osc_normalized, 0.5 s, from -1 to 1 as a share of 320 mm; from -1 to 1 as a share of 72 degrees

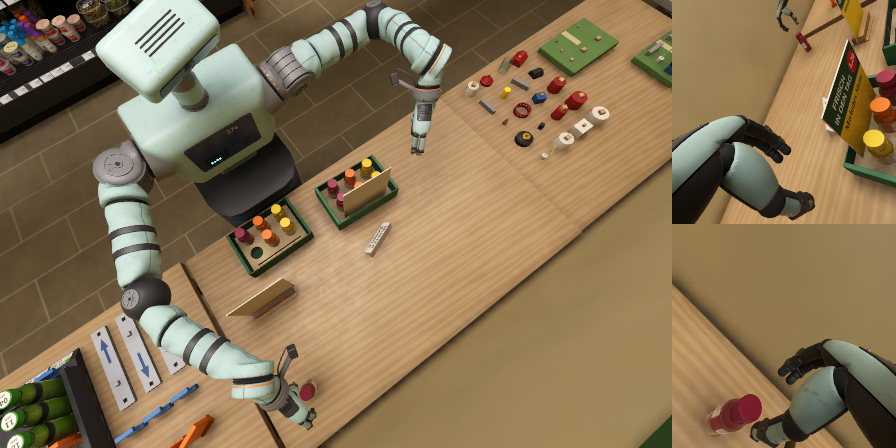R 731 -189 156, 0 1 -100, 100 0 0, 54, tips 12 6 105, 18 72 105, 4 73 106. L 381 420 242, 0 0 -100, -81 58 0, 45, tips 12 -10 104, 17 -68 106, 4 -68 105. Base. Camera 672 10 956, -30 14 -95, 58 82 -6

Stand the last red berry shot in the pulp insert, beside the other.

[-0.001, 0.001, -0.030, 0.000, 0.000, 0.000, -0.32, 0.000, 0.000, 0.000, 0.000, -0.003, 0.000, 0.000, -0.005, 0.000, -0.001, 0.001, 0.000, 0.000, 0.000, 0.000, -0.13, 0.000, 0.000, 0.000, 0.000, 0.000, 0.000, 0.000, 0.000, 0.000, 0.000, 0.000, 0.000]
